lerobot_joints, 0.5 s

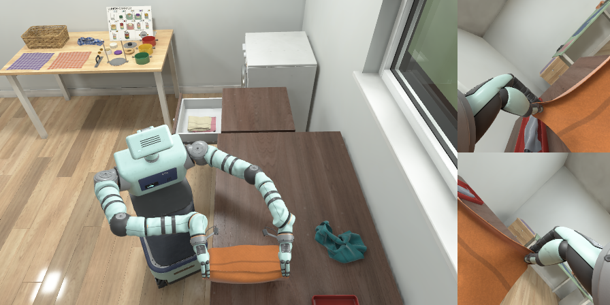R joints 117 26 -84 77 67 -105 130, 699 34 965, 51 -13 -85, 82 -21 53, 0, tips 13 34 105, 17 44 106, 3 38 105. L joints 95 59 -63 47 126 -35 -23, 822 300 964, 48 -22 -85, -77 36 -53, 0, tips 11 -31 105, 15 -40 104, 3 -40 106. Torso joints 120. Base. Camera 1270 -96 2169, -66 28 -70, 42 91 -3
{"right_j1.pos": 117.5, "right_j2.pos": 25.5, "right_j3.pos": -84.2, "right_j4.pos": 77.1, "right_j5.pos": 67.1, "right_j6.pos": -105.5, "right_j7.pos": 129.5, "right_grip.pos": 0, "right_thumb_x.pos": 13.1, "right_thumb_y.pos": 34.3, "right_thumb_z.pos": 105.3, "right_index_x.pos": 17.0, "right_index_y.pos": 43.7, "right_index_z.pos": 105.9, "right_middle_x.pos": 2.8, "right_middle_y.pos": 38.4, "right_middle_z.pos": 105.1, "left_j1.pos": 95.0, "left_j2.pos": 59.4, "left_j3.pos": -63.4, "left_j4.pos": 47.5, "left_j5.pos": 126.1, "left_j6.pos": -35.5, "left_j7.pos": -23.3, "left_grip.pos": 0, "left_thumb_x.pos": 11.0, "left_thumb_y.pos": -31.3, "left_thumb_z.pos": 104.9, "left_index_x.pos": 14.6, "left_index_y.pos": -39.5, "left_index_z.pos": 104.3, "left_middle_x.pos": 2.8, "left_middle_y.pos": -39.5, "left_middle_z.pos": 105.9, "t1.pos": 120.4, "forward.pos": 0.0, "left.pos": 0.0, "turn_left.pos": 0.0}

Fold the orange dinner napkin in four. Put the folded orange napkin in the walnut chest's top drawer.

{"right_j1.pos": 115.4, "right_j2.pos": 24.0, "right_j3.pos": -84.8, "right_j4.pos": 84.2, "right_j5.pos": 69.5, "right_j6.pos": -114.1, "right_j7.pos": 139.2, "right_grip.pos": 0, "right_thumb_x.pos": 13.7, "right_thumb_y.pos": 51.2, "right_thumb_z.pos": 98.8, "right_index_x.pos": 16.4, "right_index_y.pos": 32.2, "right_index_z.pos": 102.0, "right_middle_x.pos": 3.8, "right_middle_y.pos": 33.6, "right_middle_z.pos": 102.3, "left_j1.pos": 88.2, "left_j2.pos": 69.6, "left_j3.pos": -65.0, "left_j4.pos": 63.8, "left_j5.pos": 126.7, "left_j6.pos": -27.4, "left_j7.pos": -23.6, "left_grip.pos": 0, "left_thumb_x.pos": 14.0, "left_thumb_y.pos": -47.4, "left_thumb_z.pos": 99.2, "left_index_x.pos": 16.0, "left_index_y.pos": -30.6, "left_index_z.pos": 101.4, "left_middle_x.pos": 3.9, "left_middle_y.pos": -33.2, "left_middle_z.pos": 102.3, "t1.pos": 120.9, "forward.pos": 0.2, "left.pos": 0.0, "turn_left.pos": 0.0}
